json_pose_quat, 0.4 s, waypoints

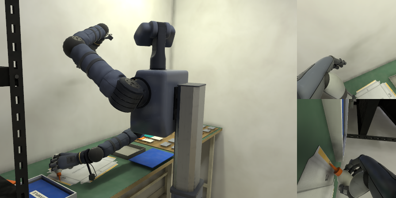R 513 157 47, 83 -19 -52, 34 91 22, 32, tips 15 22 124, 21 68 125, 4 69 126, -13 68 121, -27 66 109. L 530 -103 555, 0 0 -100, -100 0 0, 96, tips 15 12 123, 21 -106 124, 4 -106 125, -13 -107 122, -28 -104 102. Base. Camera -392 955 583, 45 -88 -15, -89 -46 3
{"right": {"position": [0.513, 0.157, 0.047], "rotation": [0.488, 0.207, 0.848, 0.009], "gripper": 0.032, "thumb": [0.015, 0.022, 0.124], "index": [0.021, 0.068, 0.125], "middle": [0.004, 0.069, 0.126], "ring": [-0.013, 0.068, 0.121], "little": [-0.027, 0.066, 0.109]}, "left": {"position": [0.530, -0.103, 0.555], "rotation": [0.000, 0.707, -0.707, 0.000], "gripper": 0.096, "thumb": [0.015, 0.012, 0.123], "index": [0.021, -0.106, 0.124], "middle": [0.004, -0.106, 0.125], "ring": [-0.013, -0.107, 0.122], "little": [-0.028, -0.104, 0.102]}, "base": [0.000, 0.000, 0.000]}

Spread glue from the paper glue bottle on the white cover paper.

{"right": {"position": [0.454, 0.156, 0.047], "rotation": [0.489, 0.208, 0.847, 0.008], "gripper": 0.018, "thumb": [0.016, 0.049, 0.116], "index": [0.021, 0.052, 0.121], "middle": [0.005, 0.063, 0.124], "ring": [-0.012, 0.063, 0.120]}}
